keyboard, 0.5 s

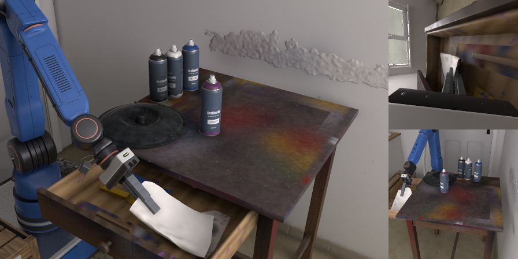R -92 756 873, 68 59 -44, -49 81 33, 3. Camera 1481, 1 50 86, 100 -2 0

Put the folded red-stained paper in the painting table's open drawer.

> a30 r16 w20 i3 j4 z51
